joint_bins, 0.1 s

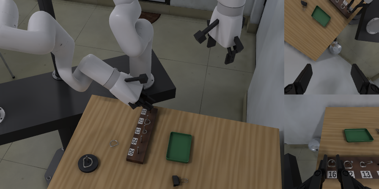R joints 68 33 11 121 38 -35 -25, 309 268 72, 46 69 -56, 83 -56 0, 21. L joints -51 -23 19 113 10 88 -118, 391 485 322, 4 -3 -100, -99 -11 -4, 89. Camera 1092 -41 1009, -64 24 -73, 34 94 0

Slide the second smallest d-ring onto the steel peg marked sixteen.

127 131 129 128 125 125 130 41 128 128 128 128 128 128 128 255
